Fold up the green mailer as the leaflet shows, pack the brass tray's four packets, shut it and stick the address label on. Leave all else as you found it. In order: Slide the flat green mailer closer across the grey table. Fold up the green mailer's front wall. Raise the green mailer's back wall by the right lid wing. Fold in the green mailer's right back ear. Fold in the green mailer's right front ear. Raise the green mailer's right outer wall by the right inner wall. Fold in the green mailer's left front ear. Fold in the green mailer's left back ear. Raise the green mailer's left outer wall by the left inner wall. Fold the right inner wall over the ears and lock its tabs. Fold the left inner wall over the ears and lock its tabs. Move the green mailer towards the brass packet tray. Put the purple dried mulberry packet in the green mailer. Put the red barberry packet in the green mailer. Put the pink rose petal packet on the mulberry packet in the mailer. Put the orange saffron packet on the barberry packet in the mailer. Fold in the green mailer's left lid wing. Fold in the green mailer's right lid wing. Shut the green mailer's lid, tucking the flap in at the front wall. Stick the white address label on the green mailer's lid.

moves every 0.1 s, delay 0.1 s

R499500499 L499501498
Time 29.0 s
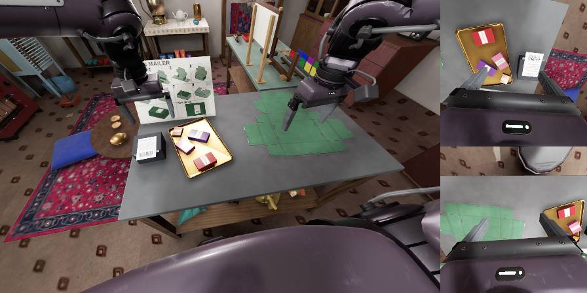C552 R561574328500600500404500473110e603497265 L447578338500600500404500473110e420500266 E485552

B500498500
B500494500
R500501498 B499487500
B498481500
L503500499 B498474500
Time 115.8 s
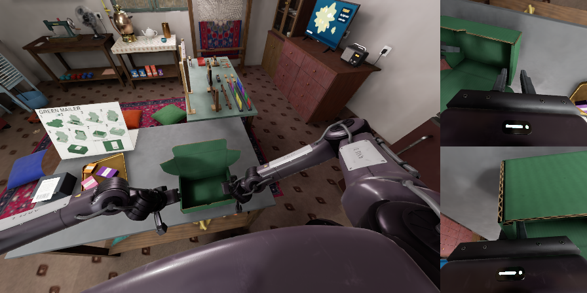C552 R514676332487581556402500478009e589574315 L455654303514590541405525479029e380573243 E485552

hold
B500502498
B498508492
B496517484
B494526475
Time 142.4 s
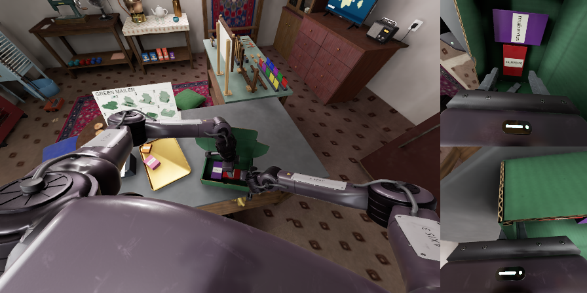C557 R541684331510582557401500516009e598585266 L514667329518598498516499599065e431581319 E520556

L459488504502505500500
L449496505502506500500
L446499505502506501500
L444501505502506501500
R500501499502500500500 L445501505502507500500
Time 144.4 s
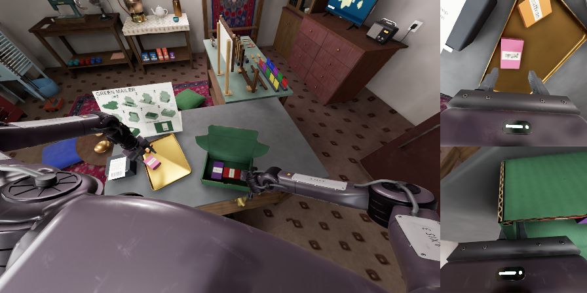C557 R541684331509582557401500516009e599585266 L408668343517598506557485581065e381553282 E520556

hold
L501500499
L500503499499501500503
L500516501493502501500
L501529502488502502500
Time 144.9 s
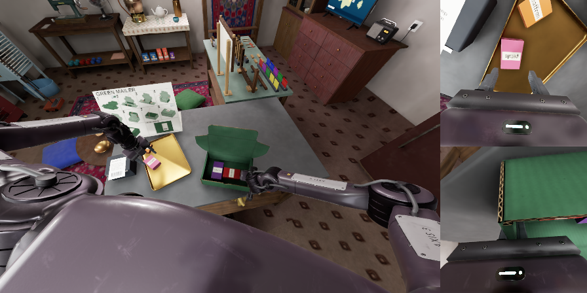C556 R541684332509581557401500516009e599585267 L407671343516599501558489581065e382556285 E520556

L502531502489501502500e522525533
L501528500493501501500e519518525
L500524500e513515514
L500523496
L500514498
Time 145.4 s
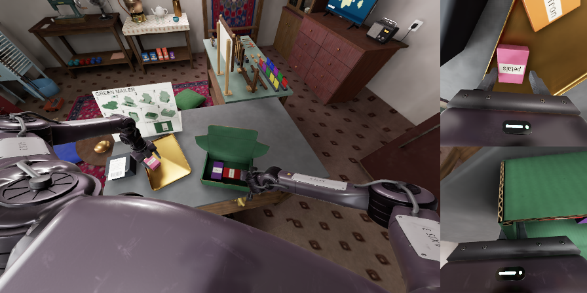C557 R541683331509582557401500516009e599585266 L408684343515598490559500580068e390565295 E520556

R500501500
hold
hold
L500500499500500501497
hold
L501501499500500500500
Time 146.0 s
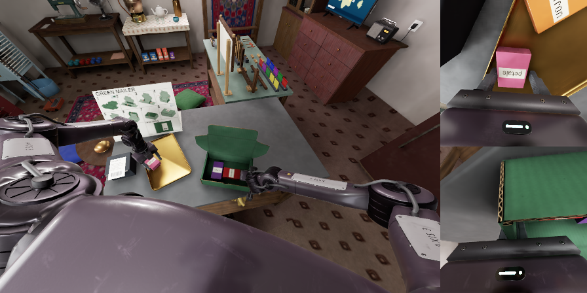C557 R541683331509582557401500516009e599585266 L408687344514598490559500580068e391567296 E520556

hold
L501500499500500500497
hold
L500500499500500500497
hold
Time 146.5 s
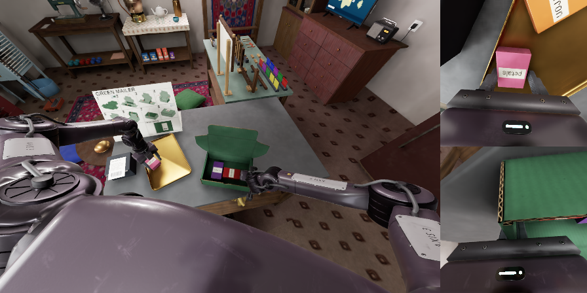C557 R541683331509582557401500516009e599585266 L408687344514598490559500581060e391567296 E520556

L501500499500500500497
hold
L501500499501500500497
hold
L500501498500500500497
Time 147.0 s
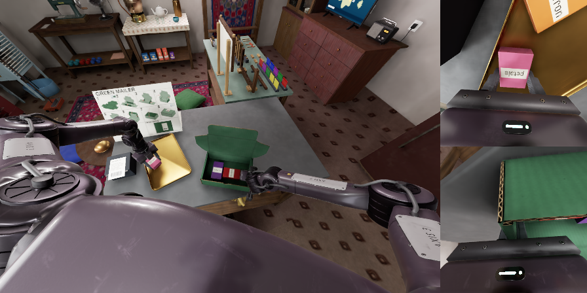C557 R541683331509582557401500516009e599585266 L408687344514598490559499581055e391567296 E520556

hold
hold
hold
L501482499500499500500
L503466498500498500500
L509467497500494500500
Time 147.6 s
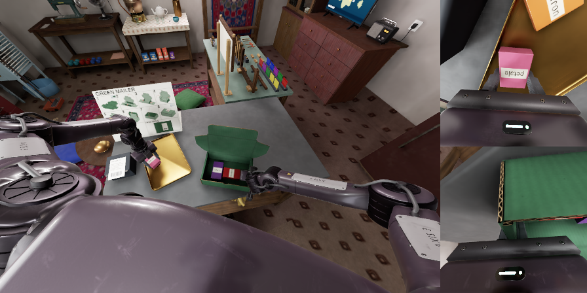C557 R541683331509582557401500516009e599585266 L408679343514598490558500581054e388563294 E520556

L517477496500489500500
L523486496500485500500
L527492495500483500500
L529494494500482499500
L529494493500481499500
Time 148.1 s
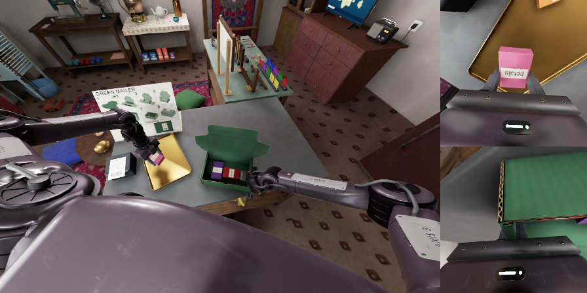C557 R541683331509582557401500516009e599585266 L421671341517598494533500594054e385559290 E520556

L529494493500481500500
L529494494500481500500
L529494495500481500500
L528494494500481500500
L528494494500481499500
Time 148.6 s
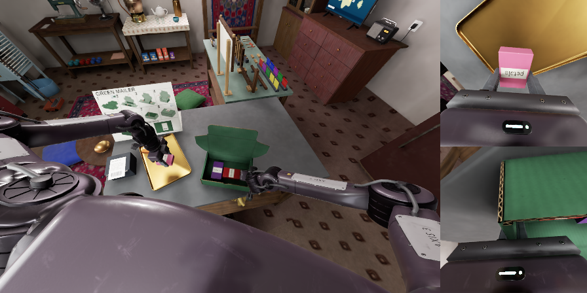C557 R541683331509582557401500516009e599585266 L436668339518598501498500600054e385559289 E520556

L529494494500481499500
L529494494500482500500
L528494494500482500500
L528494494500481500500
L528495494500481500500
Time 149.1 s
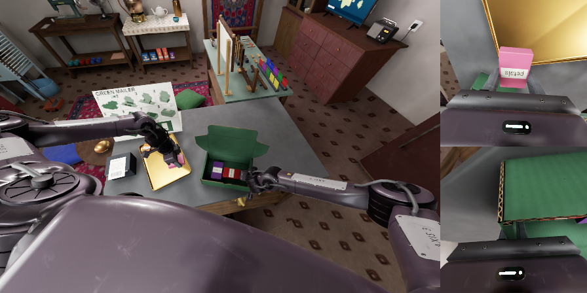C557 R541683331509582557401500516009e599585266 L452664336517598507463500593054e387562292 E520556

L528495495500481500500e510506513
L528495495500481500500
L529496496500481500500
L529498497500481500500
L530500498500481500500
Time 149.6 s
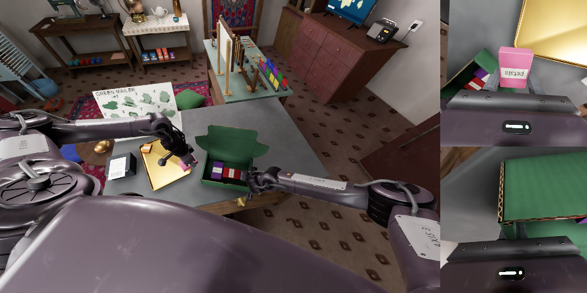C557 R541684331509582557401500516009e598585266 L467662334513598512432500574054e394567300 E520556

L530501499500481500500
L530501500500481500500
L529501500500481500500
L529502500500481500500
L529502500500481500500e531511518
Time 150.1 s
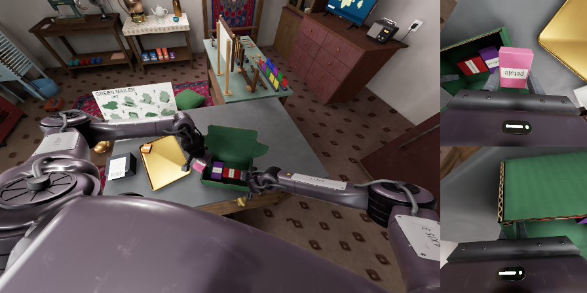C557 R541684331509582557401500516009e598585266 L483663335508598516411500545054e407576309 E520556

L529501500500482500500
L528503499501483500500
L523512499501486500500
L515522499500490500500
L508530499500494499500
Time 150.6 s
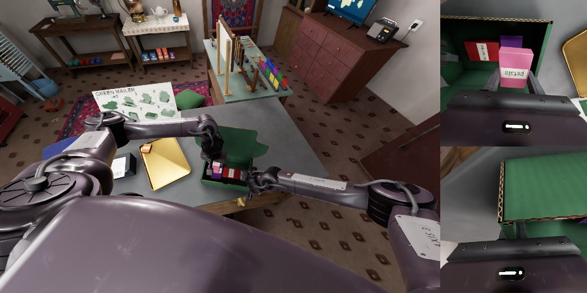C557 R540684331509582557401500516009e598585266 L496668335503598518402500518054e422583314 E520556

L502534499
L500529499
L500520499
L500510499
hold
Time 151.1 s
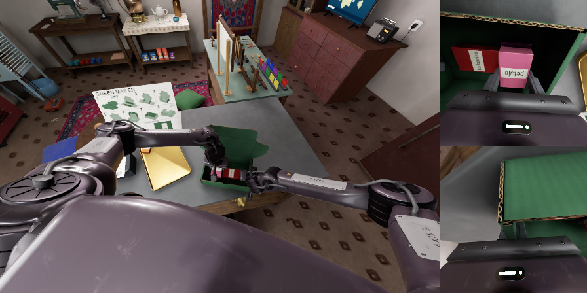C557 R541684331509582557401500516009e598585266 L496681335503598518401501516054e424588312 E520556

L500501499
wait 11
L500501499500500500513
hold
hold
hold
hold
hold
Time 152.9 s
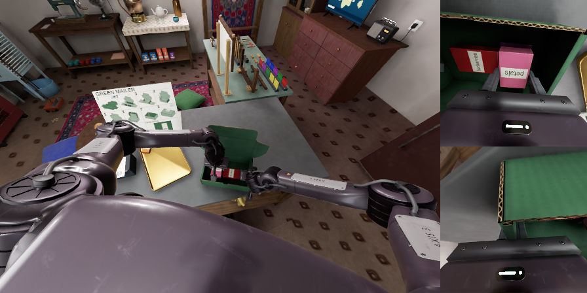C557 R541684331509582557401500516009e598585266 L496681335504598518401501516067e424588312 E520556

L500496499
L500479499
L499464500
L493462500
L483470499500499500500
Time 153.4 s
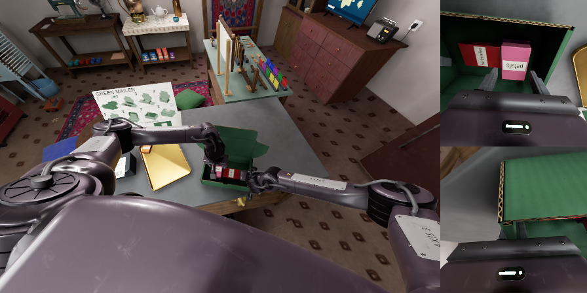C557 R541684331509582557401500516009e598585266 L496670335504598518401501516067e421584313 E520556

L466483498500499499500
L452494497500498498500
L445499497500498497500
L445500498500498498500e454472473
L447501503500498499500
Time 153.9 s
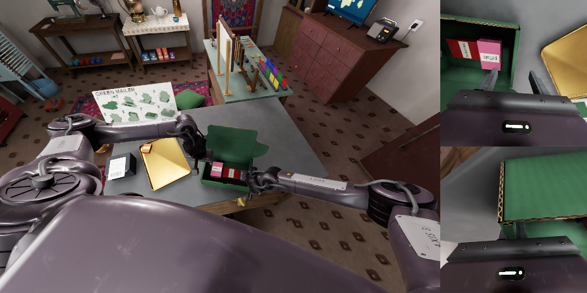C557 R541684331509582557401500516009e598585266 L473663334506598518401504513067e398572302 E520556

L450501510500498499500
L450503516500498500500
L450504521500498501500
L450504522500498501500
L451504522500498501500
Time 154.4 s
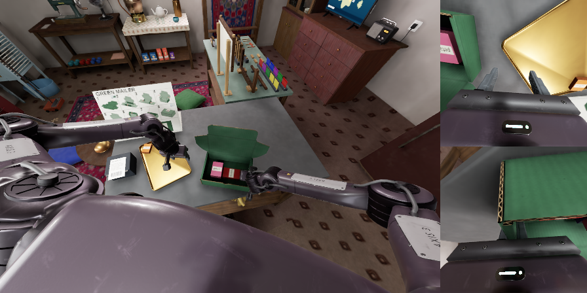C557 R541684331509582557401500516009e598585266 L445664343506598518401504509067e386561291 E520556

L451504522500497501500
L451503523500497502500
L450503523500498502500
L451504522500498501500
L451504521500497501500
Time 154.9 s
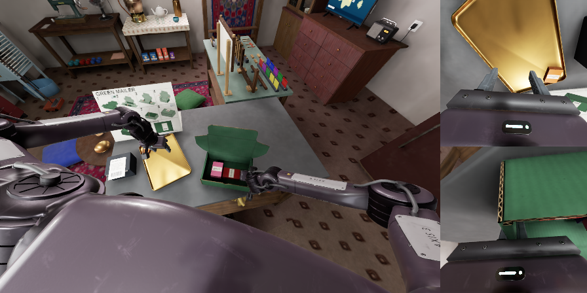C557 R541684331509582557401500516009e599585266 L417666355503598518400502505067e384558287 E520556

L451504522500497501500
L451504522500498501500
L456503520500498502500
L475501511
L493500502
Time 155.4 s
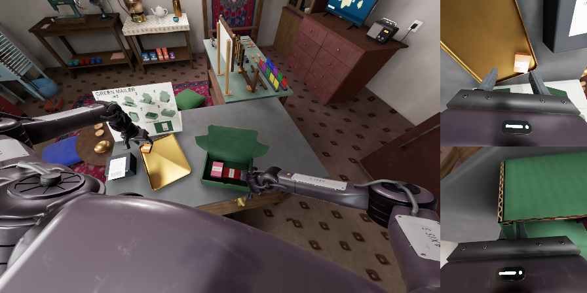C557 R541684331509582557401500516009e599585266 L392668367501598518400501501067e386562290 E520556

hold
hold
L499509501500500500489
L498518504e509510512
L498522505500499500500
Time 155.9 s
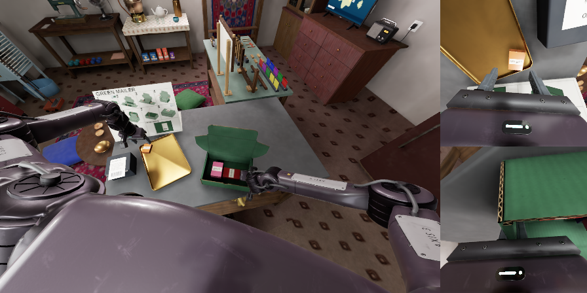C557 R541684331509582557401500516009e599585266 L391670368501598517400500501067e388564293 E520556

L498520506
L498521502
L499521501
L500522500
L501520499
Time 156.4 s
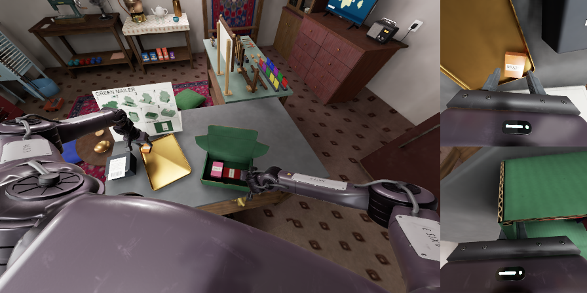C557 R541683331509582557401500516009e599585266 L390682370500598518400500500056e393571297 E520556

L501512499
hold
hold
hold
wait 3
L500499499
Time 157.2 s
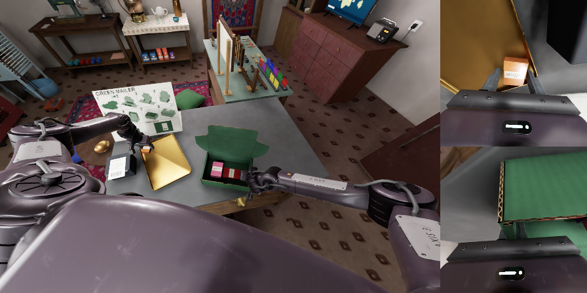C557 R541683331509582557401500516009e599585266 L390686370500598518400500500056e395573298 E520556

hold
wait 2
L500500499500500500497
L499501499
hold
L500500498
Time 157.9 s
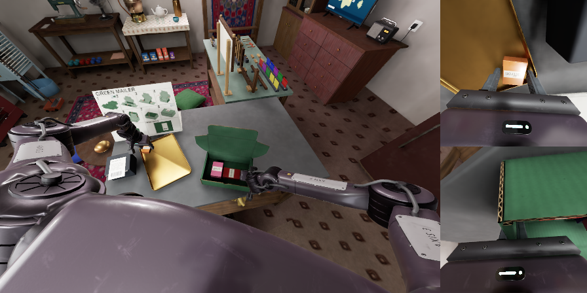C557 R541683331509582557401500516009e599585266 L389686370500598518400500500053e395573298 E520556

L501500498500500500497
hold
L501500499500500500497
hold
L500500499500500500497
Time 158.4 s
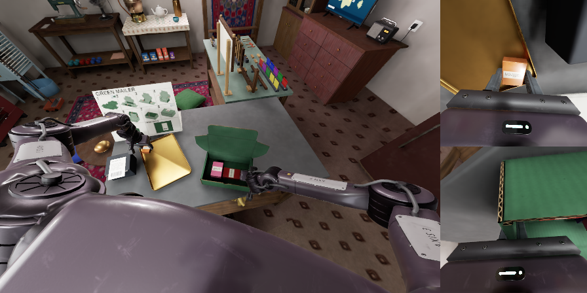C557 R541683331509582557401500516009e599585266 L390686370500598517400501500047e395573298 E520556

hold
L501500499500500500497
hold
hold
L501500498
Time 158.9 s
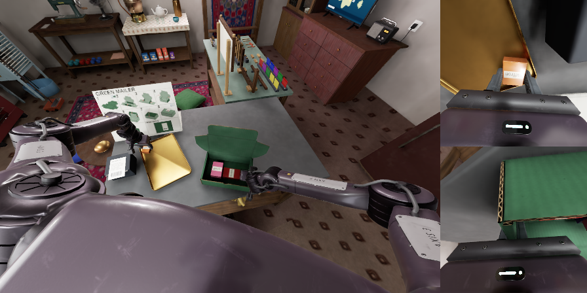C557 R541683331509582557401500516009e599585266 L389686370500598517400501500044e395573298 E520556

hold
hold
hold
L501482498
L504465497500502500500
L514466492501506500500
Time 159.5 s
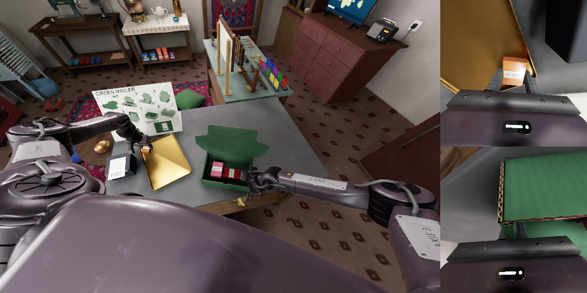C557 R541683331509582557401500516009e599585266 L390681370500598517400501500044e391568295 E520556

L527477485500511500500
L538485481500515500500
L545490479500517500500
L547492476500518500500
L547492476500519500500
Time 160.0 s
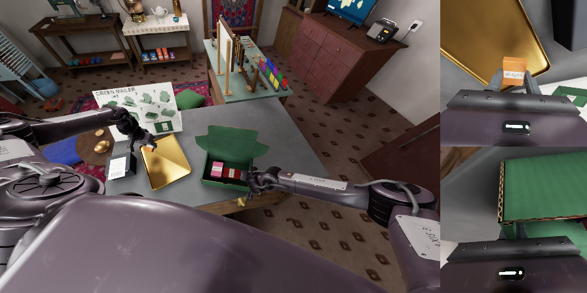C557 R541683331509582557401500516009e599585266 L408671361505598517403500525044e386561290 E520556

L546493476500519500500
L547493476500519500500
L547493475500518500500
L547493476500518500500
L547493476500519500500e506501510
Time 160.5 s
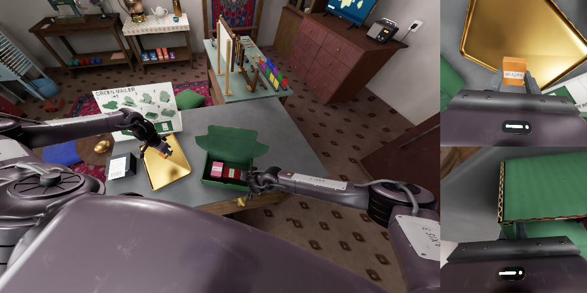C557 R541683331509582557401500516009e599585266 L434666349510598515418500557044e385561290 E520556

L546492476500519499500e508503511
L546492477500518499500
L546494475499518500500
L547494479500519500500
L548496484500519500500
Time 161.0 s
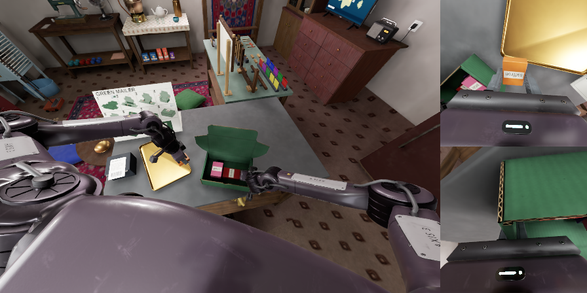C557 R541684331509582557401500516009e599585266 L459662336515598510443500582044e391565297 E520556

L549499489500518500500
L550501492500518500500
L550502493500519500500
L549501493500519500500e538512526
L549501493500518500500
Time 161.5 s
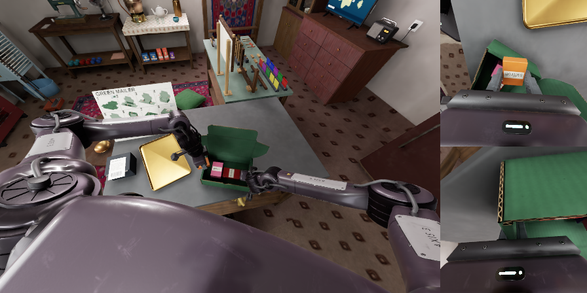C557 R541684331509582557401500516009e598585266 L486662331517598504476500597044e408575310 E520556

L549501494501518500500
L550502493501518500500
L547503493500518500500
L537512494500514500500
L525522496501509500500
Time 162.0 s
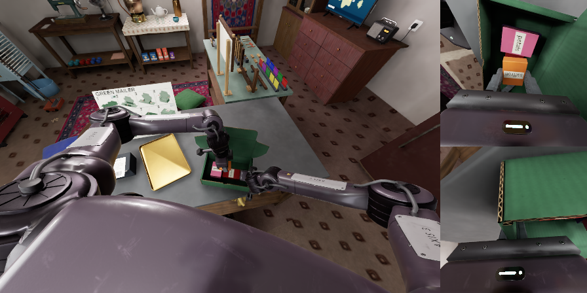C557 R540684331509582557401500516009e598585266 L512663329518598498510500599044e430580318 E520556

L512531498
L503534499500501499500
L499529499
L499520499500500500500
L500510499
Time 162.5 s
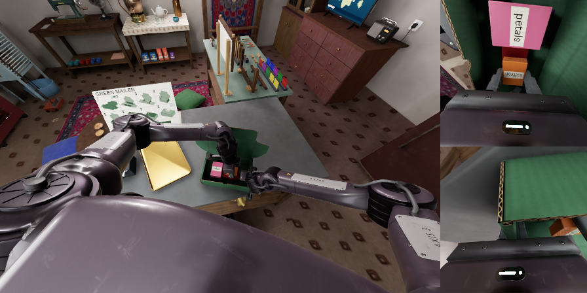C557 R540684331509582557401500516009e598585266 L516678328518598497516500599044e435586317 E520556

hold
L500501499
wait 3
L499500499
hold
L499501499
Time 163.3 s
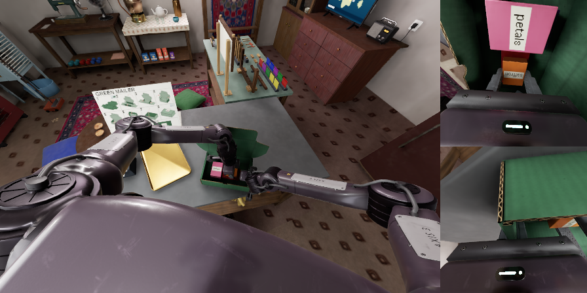C557 R540684331509582557401500516009e598585266 L516680328518598497516500599044e436587316 E520556

hold
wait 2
L500501500500500500513
hold
L500500499
hold
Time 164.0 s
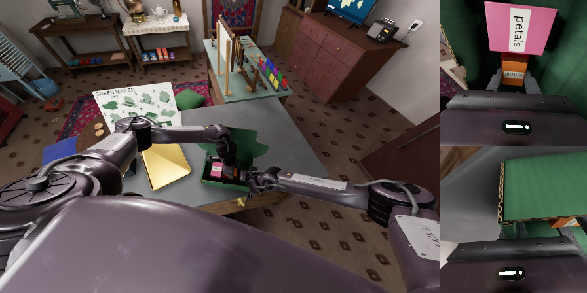C557 R540684331509582557401500516009e598585266 L516681328518598497516500599044e435587316 E520556

hold
hold
hold
hold
L500491499
L500473499e497486507
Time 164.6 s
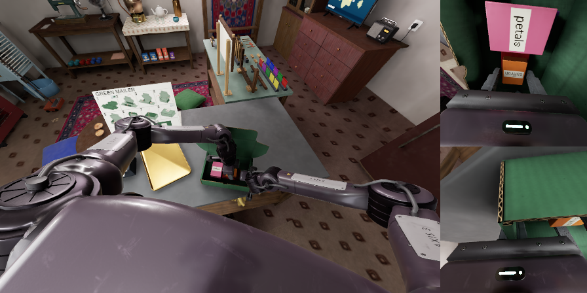C557 R540684331509582557401500516009e598585266 L516680328518598497516500599057e435586317 E520556

L498464499500498500500
L495466499500495499500
R503500497 L491475499500491498500
R507498492502502499500 L487486499499488497500
R512496486501503499500 L484494498499485497500
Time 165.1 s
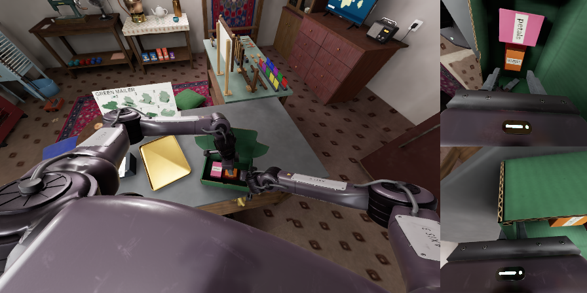C557 R541683330510582557401500517009e599585265 L513664328520598499506500600057e427580317 E520556

R516494480501503500500 L483497497499483496500
R518492477500504500500 L482498497499482496500
R517491477500504501500e518492486 L482498498499482496500
R517491477500504502500e516490487 L482498499499482496500
R518492477500505501500e518490485 L482498499499482496500
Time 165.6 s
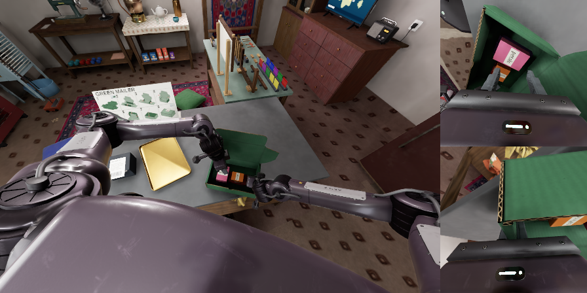C557 R550679319514581557403501523009e609581258 L503662328526596505473502596057e412579311 E520556

R514494482500504501500e513494487 L482498499499482496500
R506498491e506497494 L482498499499482496500
Re501498499 L482498499499482495500
R499500500 L481498499499482495500
L480498499499482496500
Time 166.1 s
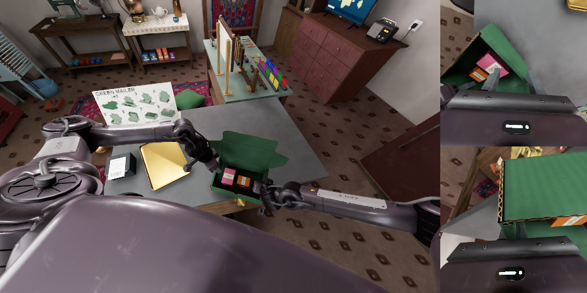C557 R555678314517581556404501528009e612580255 L495660328531594512445507583057e402577304 E520556

R500500499500500502500 L481498498499482496500
L482498498499482496500
L482498498499482496500
L481498499499482496500
L480498499499482496500
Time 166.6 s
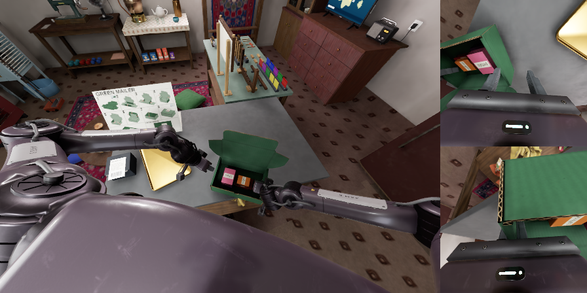C557 R555678314516582555404501528009e612580255 L483659327532592522419515556057e390570294 E520556

L481498499499482496500
L482498499499482496500
L483498498499484496500
L487498496499486497500
L499498492499490497500
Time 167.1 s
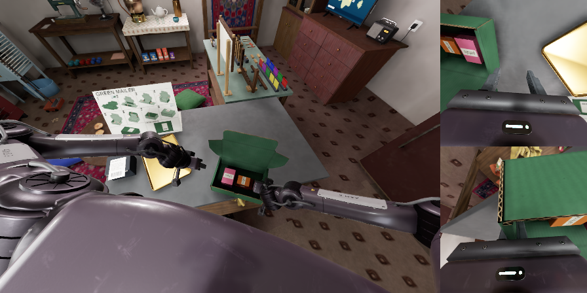C557 R555678314516582555404501528009e612580255 L474657327530590530407522529057e385563288 E520556

L518498485
L533498479500502499500
L542497477500506500500e521527521
L535498481500506500500
L518499490
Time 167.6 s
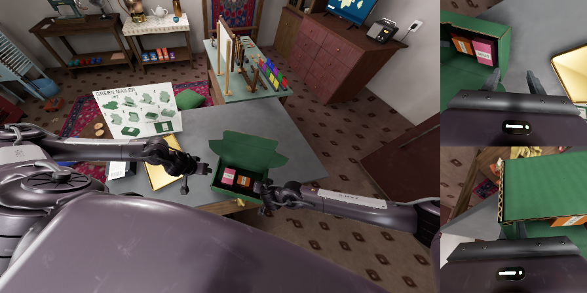C557 R555677314516582555404501527009e612580255 L487655318532590530407525526057e391572294 E520556

hold
hold
hold
hold
hold
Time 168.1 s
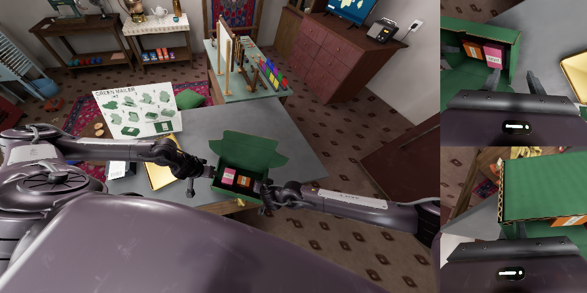C557 R555677314516582555404501528009e612580255 L489655317533590530407525527057e392572295 E520556

R500499498 L501502499
hold
hold
hold
R499499499 L499500499
R499495499e500493501 L500496499e501495501
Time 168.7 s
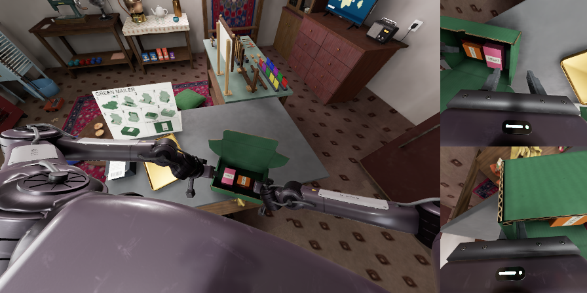C557 R555677314516582555404501528009e612580255 L489655317533590530407525527057e392573295 E520556

R500487499e500485501 L500488499e502487502
R500479499e502481499 L500480499e501482502
R500478499e503482496 L500478499e501482501
R500481499e501482498 L500481498e502483501
R500482499e500482499 L500484498e502483501
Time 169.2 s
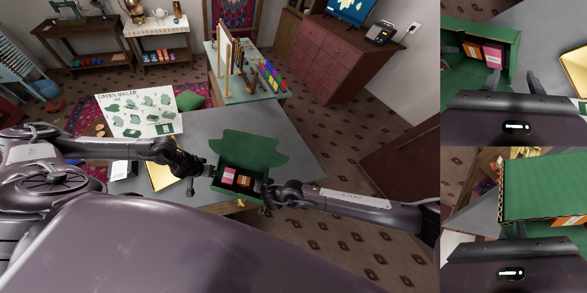C557 R555675314516582555404501527009e613579254 L489653317533590530407525527057e391572295 E520556

R500483499e500481500 L500485499e502484501
R500484499e500482499 L500484499e502484501
R500488499e499483501 L500488499e502485501
R500494499e498488502 Le502490501
Re499495500
